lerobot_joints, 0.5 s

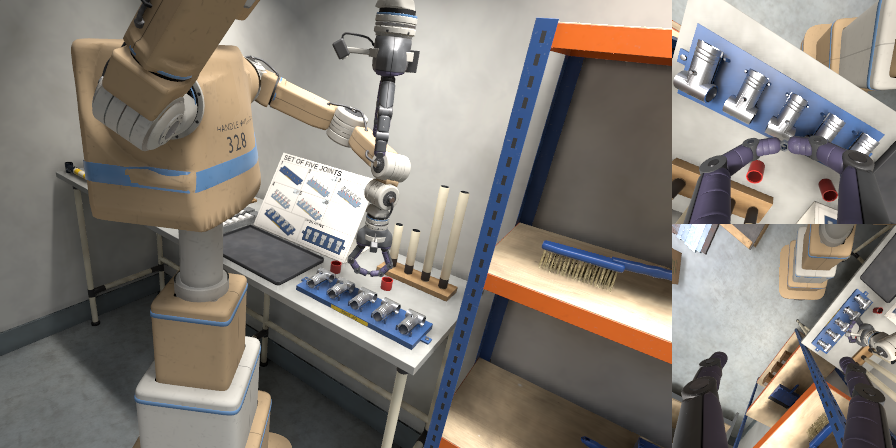R joints 149 12 -121 86 -84 58 61, 364 -189 541, 0 0 -100, 0 100 0, 126, tips 0 -74 146, 0 74 147. L joints 72 8 -97 65 -74 -12 145, 409 138 105, 0 0 -100, -100 2 0, 5, tips 0 12 130, 0 -10 130. Torso joints 698. Base. Camera 324 -867 670, -2 92 -39, 99 6 10
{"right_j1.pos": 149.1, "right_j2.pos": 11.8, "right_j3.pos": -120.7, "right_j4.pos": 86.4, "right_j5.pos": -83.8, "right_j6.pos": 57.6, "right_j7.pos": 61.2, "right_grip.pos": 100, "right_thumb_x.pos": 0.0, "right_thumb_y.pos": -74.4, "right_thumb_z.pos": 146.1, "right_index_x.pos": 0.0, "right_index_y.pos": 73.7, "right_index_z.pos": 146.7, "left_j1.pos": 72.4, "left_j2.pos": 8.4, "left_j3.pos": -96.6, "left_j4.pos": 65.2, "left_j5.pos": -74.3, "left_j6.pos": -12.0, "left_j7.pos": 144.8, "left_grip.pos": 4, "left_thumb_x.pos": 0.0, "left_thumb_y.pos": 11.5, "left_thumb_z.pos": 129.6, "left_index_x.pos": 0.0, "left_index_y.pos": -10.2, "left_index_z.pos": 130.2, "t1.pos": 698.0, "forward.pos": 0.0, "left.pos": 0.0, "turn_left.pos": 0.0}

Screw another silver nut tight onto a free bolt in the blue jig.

{"right_j1.pos": 149.1, "right_j2.pos": 11.9, "right_j3.pos": -120.7, "right_j4.pos": 86.4, "right_j5.pos": -83.7, "right_j6.pos": 57.6, "right_j7.pos": 61.2, "right_grip.pos": 100, "right_thumb_x.pos": 0.0, "right_thumb_y.pos": -74.4, "right_thumb_z.pos": 146.1, "right_index_x.pos": 0.0, "right_index_y.pos": 73.6, "right_index_z.pos": 146.8, "left_j1.pos": 69.6, "left_j2.pos": 7.5, "left_j3.pos": -98.0, "left_j4.pos": 62.0, "left_j5.pos": -71.1, "left_j6.pos": -13.0, "left_j7.pos": 142.5, "left_grip.pos": 0, "left_thumb_x.pos": 0.0, "left_thumb_y.pos": 7.4, "left_thumb_z.pos": 127.5, "left_index_x.pos": 0.0, "left_index_y.pos": -2.5, "left_index_z.pos": 126.2, "t1.pos": 698.0, "forward.pos": 0.1, "left.pos": 0.0, "turn_left.pos": 0.0}
